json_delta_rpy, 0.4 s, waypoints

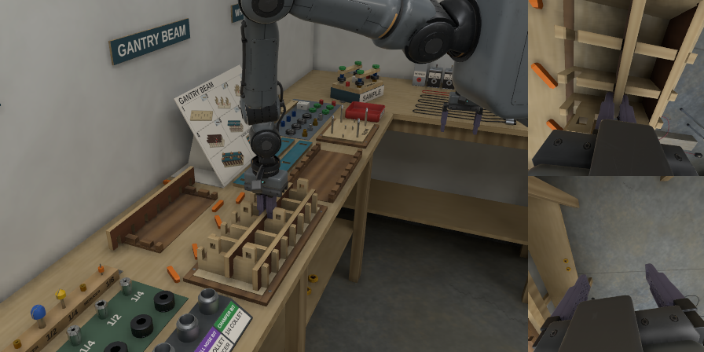R 534 -196 930, 0 0 -100, -43 -90 0, 94. L 134 547 915, 3 -2 -100, -56 -83 0, 11. Base. Camera -873 726 1551, 88 -15 -46, -17 -98 -1

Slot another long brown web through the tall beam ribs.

{"right": {"position": {"x": -0.4, "y": 0.0, "z": -0.2}}, "left": {"position": {"x": -1.9, "y": -0.2, "z": -15.1}, "rotation": {"roll": -0.6, "pitch": -1.2, "yaw": 0.0}, "grip": 0.00}}
